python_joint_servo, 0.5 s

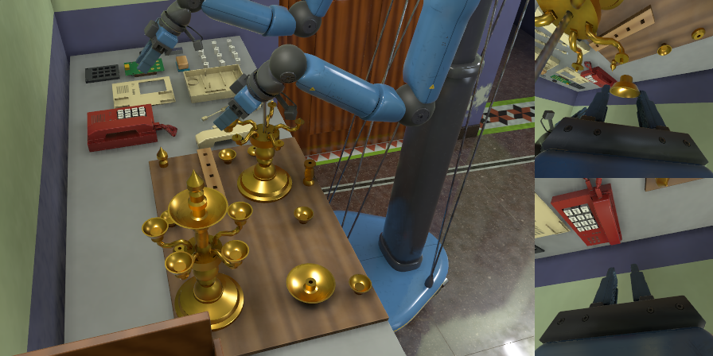R joints 0 17 97 0 -73 0, 675 -216 268, 66 0 -75, 0 100 0, 26. L joints -4 -1 122 22 -86 -30, 513 98 278, 50 -42 -76, 64 77 1, 48. Torso joints 793. Base. Camera 689 1064 955, -20 -72 -66, -96 27 0
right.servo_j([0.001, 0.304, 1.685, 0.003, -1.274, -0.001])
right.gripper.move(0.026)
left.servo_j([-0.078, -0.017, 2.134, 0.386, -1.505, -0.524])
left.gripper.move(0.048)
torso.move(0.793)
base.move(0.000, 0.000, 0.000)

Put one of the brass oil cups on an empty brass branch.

left.servo_j([-0.083, -0.076, 2.177, 0.388, -1.491, -0.528])
left.gripper.move(0.038)
